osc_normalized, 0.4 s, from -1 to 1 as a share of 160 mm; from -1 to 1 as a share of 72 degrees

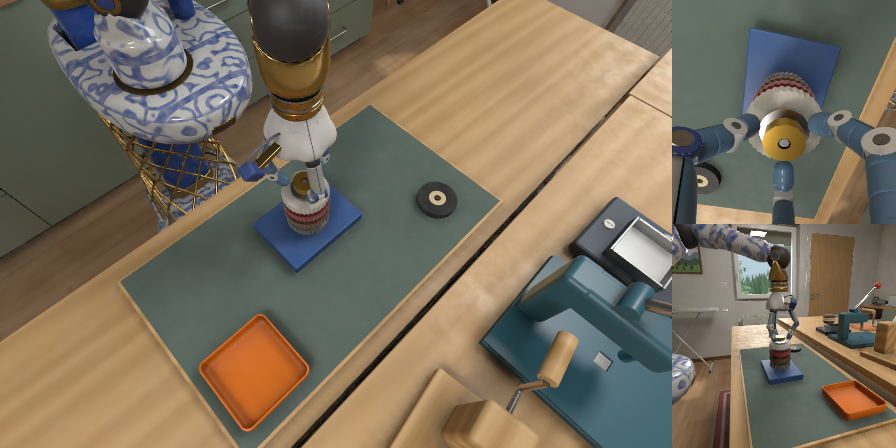R 523 11 950, 1 0 -100, -95 33 -1, 45, tips 0 -30 146, 27 15 147, -27 15 147. Base. Camera 786 -190 1411, -33 35 -88, 69 72 2

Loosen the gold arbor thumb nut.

[0.000, 0.000, 0.000, 0.000, 0.000, -0.015, 0.68, 0.000, 0.078, 0.000, -0.072, -0.039, 0.000, 0.074, -0.041, 0.000, 0.000, 0.000, 0.000]
